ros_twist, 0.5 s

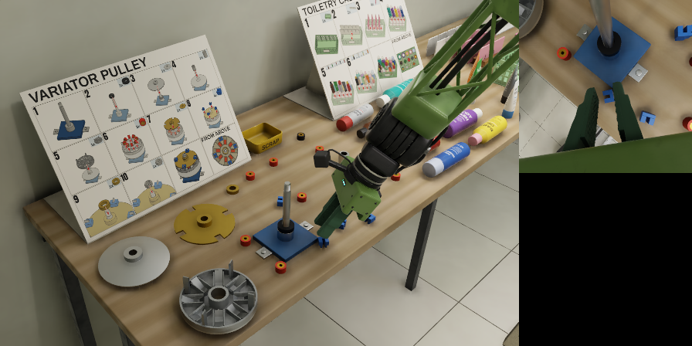R 857 -15 836, 37 33 -87, 67 -74 0, 22. Base. Camera 486 640 1495, 50 -64 -58, -79 -62 0

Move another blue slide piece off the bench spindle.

twist: {linear: {x: 0.000, y: 0.000, z: -0.028}, angular: {x: 0.00, y: 0.00, z: 0.00}}
gripper: {position: 0.022}
cmd_vel: {linear: {x: 0.000, y: 0.000}, angular: {z: 0.000}}
